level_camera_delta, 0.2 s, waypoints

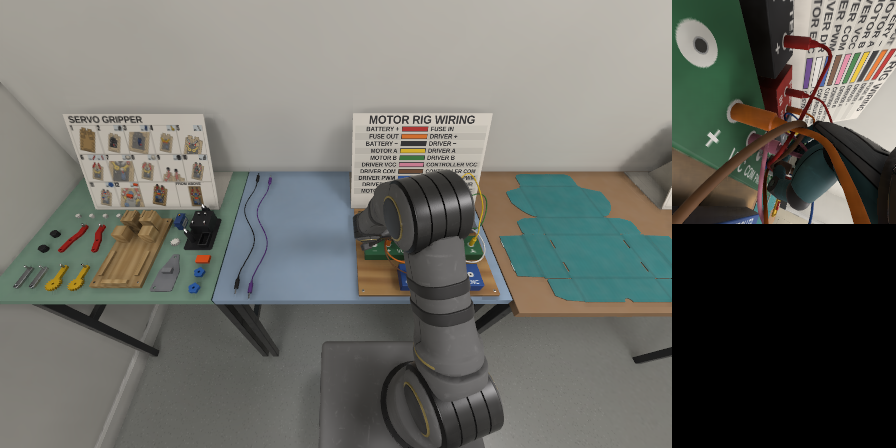R 244 631 436, 73 62 -29, 38 -2 93, 1, tips 15 28 90, 16 46 92, 5 38 53. Base. Head 0 52. Camera 701, 0 79 62, 100 0 0

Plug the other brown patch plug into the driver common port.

R495503501500500500499t503518489i504482487m500500500
